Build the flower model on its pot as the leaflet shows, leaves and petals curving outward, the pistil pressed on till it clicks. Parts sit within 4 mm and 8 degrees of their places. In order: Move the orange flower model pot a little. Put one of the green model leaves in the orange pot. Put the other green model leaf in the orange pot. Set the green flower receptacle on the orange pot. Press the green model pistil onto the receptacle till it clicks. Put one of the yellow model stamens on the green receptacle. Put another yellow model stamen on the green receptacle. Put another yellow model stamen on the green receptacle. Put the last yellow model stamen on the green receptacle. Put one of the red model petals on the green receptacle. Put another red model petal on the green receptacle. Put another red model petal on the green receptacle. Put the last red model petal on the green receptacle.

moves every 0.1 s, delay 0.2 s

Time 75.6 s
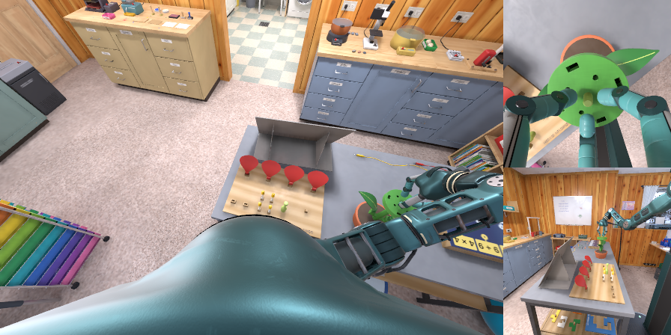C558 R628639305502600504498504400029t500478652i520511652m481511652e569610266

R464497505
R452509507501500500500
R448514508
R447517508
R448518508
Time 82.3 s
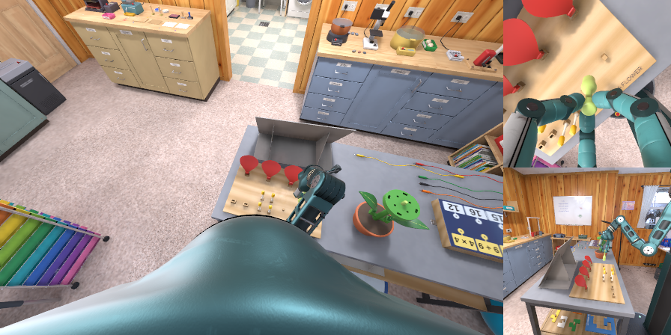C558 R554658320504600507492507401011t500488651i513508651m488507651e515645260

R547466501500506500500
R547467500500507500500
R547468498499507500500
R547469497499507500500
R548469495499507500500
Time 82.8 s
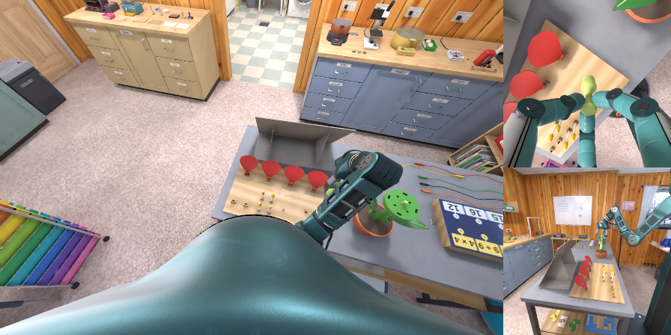C558 R578641321504600505480506402011t500488651i513508651m488507651e536635273

R548470493499508500500
R549472491500509499500m533482472
R549474489500509499500m533482472
R549476486499509500500m533482472
R546480483499509500500m533482472
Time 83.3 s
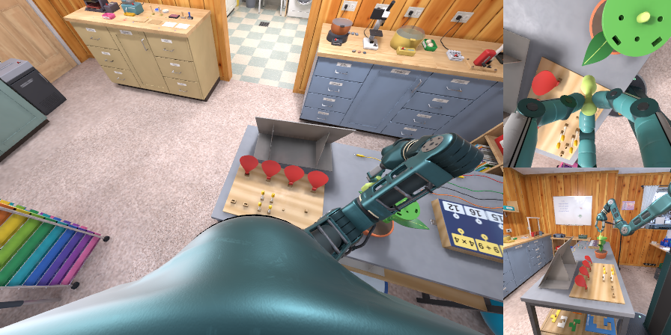C558 R606624317504600503465504406011t500488651i513508651m488507651e559617277

R542484481500509500500m533482472
R535489480500509499500m533482472
R527495482500507499500m534482472
R517503487499505499500m534482472
R508508492m534483472
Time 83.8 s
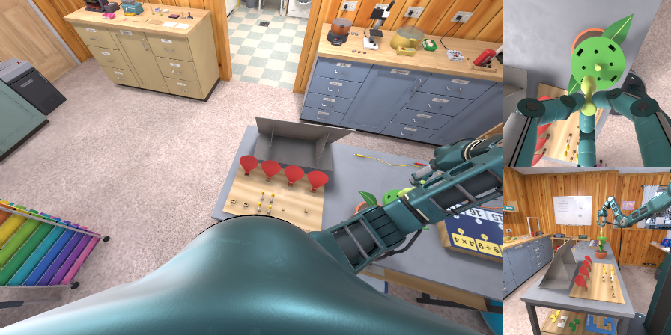C558 R626617307504600502451503413011t500488651i513508651m488507651e570605273

R503507497i466481472m534483472
Ri466482472m534483472
Ri466482472m534483472
R499500500i466482472m534483472
Ri466482472m534483472
R499502500501501500500i466482472m534483472
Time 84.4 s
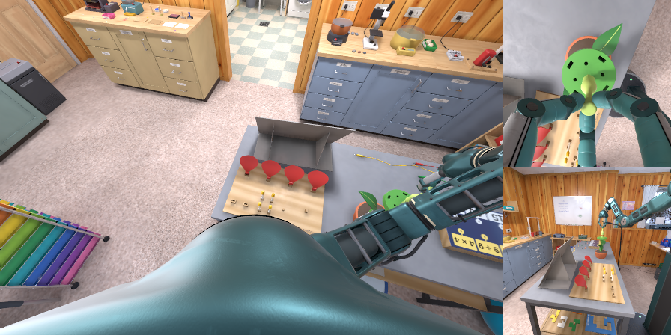C558 R628619305504600501449503414011t500488651i513508651m489507651e570605271

R499504500t500525483i466482472m534483472
R499505500500500501500i466482472m534483472
R500504500i466482472m534483472
R500503500i466482472m534483472
R500504500i466482472m534483472
R500505500i466482472m534483472
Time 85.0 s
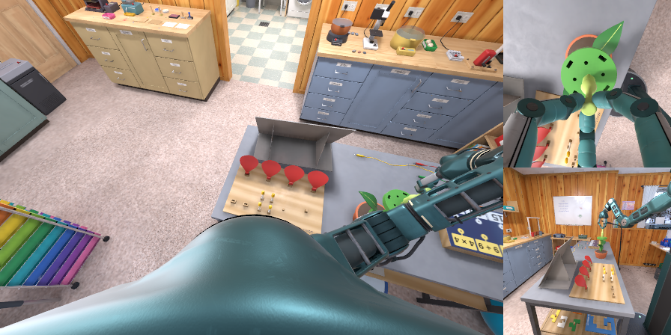C558 R628621305503600501449503414011t500488651i513508651m489507651e570606271

R500505500i466482472m534483472
R499503500i466482472m534483472
Ri466482472m534483472
Ri466482472m534483472
R500500500i466482472m534483472
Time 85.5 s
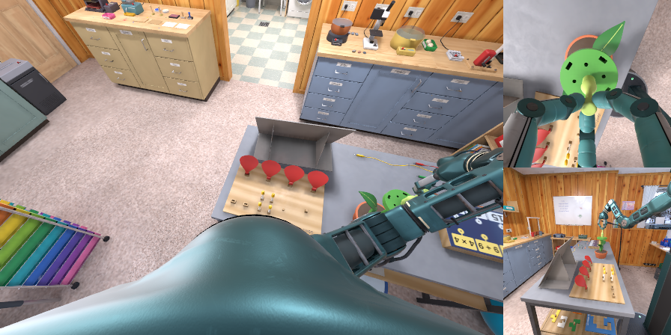C558 R628623305503600501449503414011t500488651i513508651m489507651e569608271

Ri466482472m534483472
R500502500i466482472m534483472
R500505500i466482472m534483472
R500507500i466482472m534483472
R500507500i466482472m534483472
R500506500i466482472m534483472
R500505500i466482472m534483472
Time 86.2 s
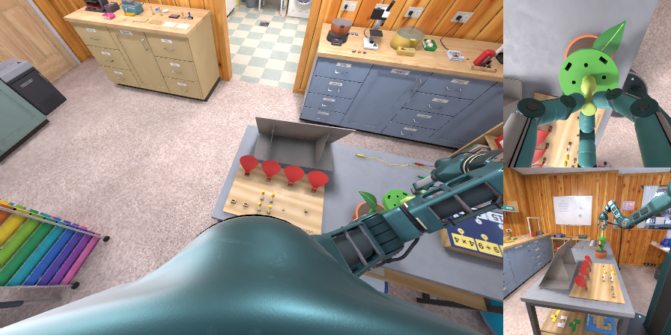C558 R628625305503600501449503414011t500488651i513508651m489507651e569608270

R499507500i466482472m534483472
R500510500i466482472m534484471
R500512500i466482473m534484472
R500513500i467482473m534484472
Ri467482473m534484473
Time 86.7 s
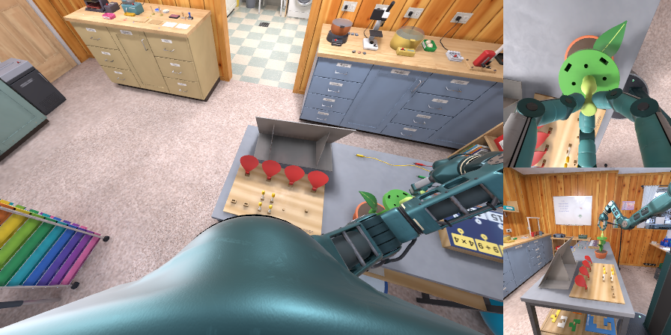C558 R629626306505600502449504414011t500488651i513508651m489507651e569610271

hold
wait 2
R501508500
R501504500
R501501501
R501499500
